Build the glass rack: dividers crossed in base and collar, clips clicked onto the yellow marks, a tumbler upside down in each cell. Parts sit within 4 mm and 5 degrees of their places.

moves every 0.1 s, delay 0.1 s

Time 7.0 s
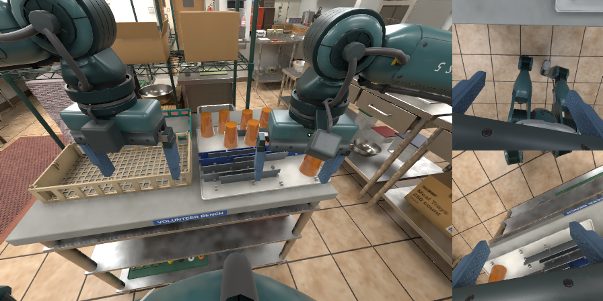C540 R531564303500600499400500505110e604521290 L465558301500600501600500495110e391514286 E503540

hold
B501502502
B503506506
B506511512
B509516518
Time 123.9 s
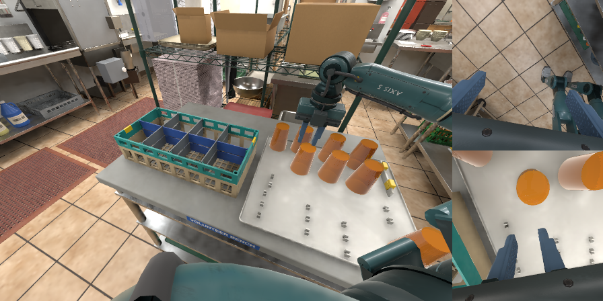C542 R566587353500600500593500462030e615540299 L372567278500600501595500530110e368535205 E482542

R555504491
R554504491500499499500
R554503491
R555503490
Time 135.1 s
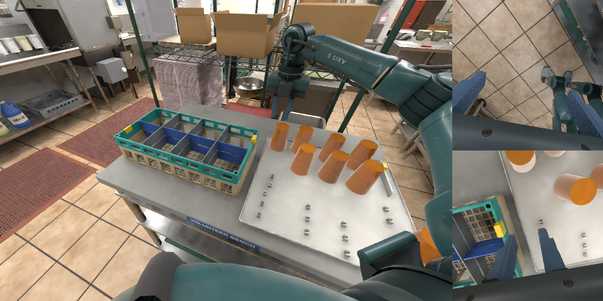C542 R547575371500600498592500461030e593535318 L372568278500600501595500530110e368536205 E482542

R552505493500499499500
R553506493
R552507494
R552507494
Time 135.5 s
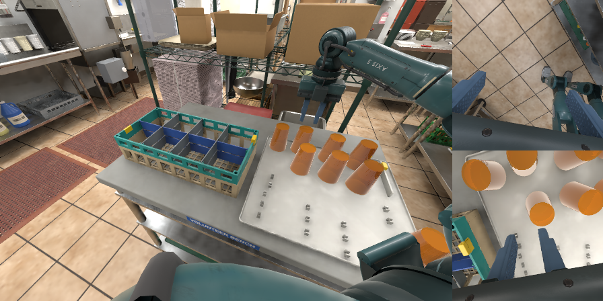C542 R570578368500600498592499462030e606537308 L372568278500600501595500530110e368536205 E482542

R553507493
R553506493501500500500
R552506494
R552506494
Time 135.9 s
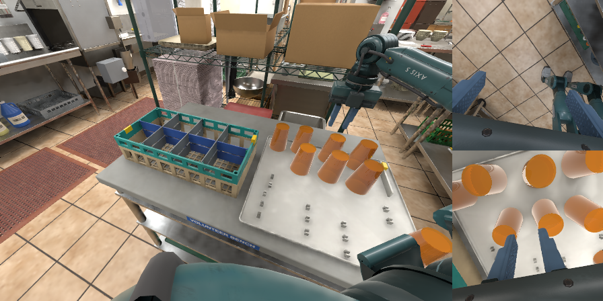C542 R593580366500600499592500462030e616539297 L372568278500600501595500530110e368536205 E482542

R553507493
R553507493
R552506493
R552507493
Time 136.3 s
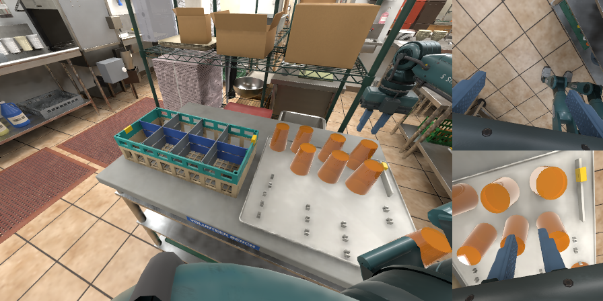C542 R616583363500600499592500462030e621539290 L372568278500600501595500530110e368536205 E482542

R551509494
R549515494
R547522494
R540532495
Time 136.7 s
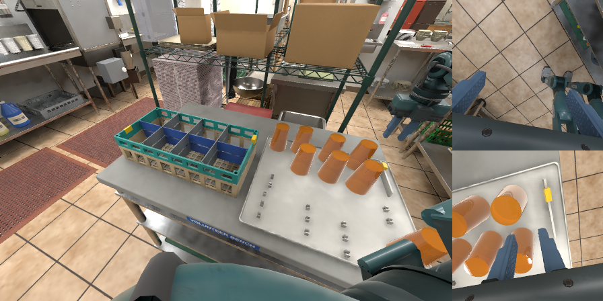C542 R638588360500600499592500462030e622540288 L372568278500600501595500530110e368536205 E482542

R530539497501500499500
R519541498
R511538498
R505529500
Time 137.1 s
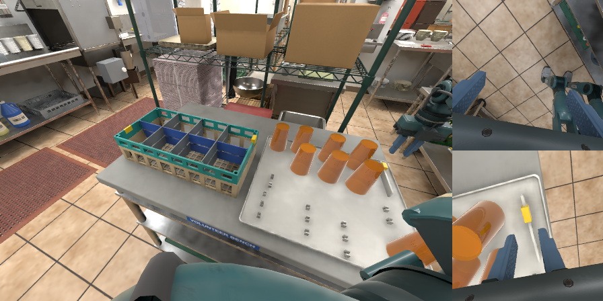C542 R650605358500600500592500461030e621543289 L372568278500600501595500530110e368536205 E482542

R501520500
R500510500
hold
hold
